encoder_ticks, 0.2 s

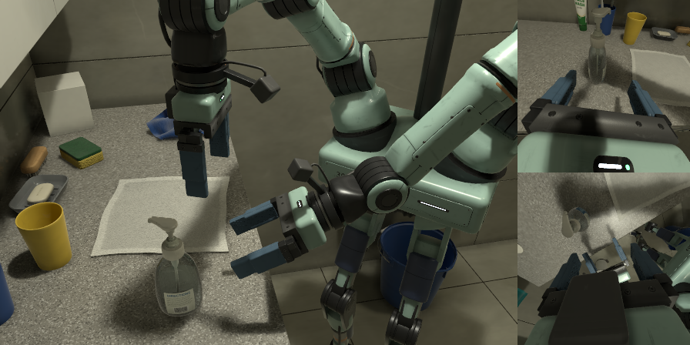R joints -14 39 -2 51 -19 90 80, 511 -149 1084, 0 0 -100, -93 -37 0, 94. L joints -10 41 8 109 140 25 -7, 512 -97 963, 59 -69 -41, -78 -62 -9, 94. Torso joints 336. Camera 904 206 1419, -69 -47 -55, -56 83 -1
1887,2495,2029,2624,1827,3077,2961,94,1933,2509,2141,3286,3642,2332,1966,94,336

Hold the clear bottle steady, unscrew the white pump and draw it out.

1883,2526,2021,2594,1835,3070,3009,94,1876,2566,2086,3261,3800,2407,1933,94,336
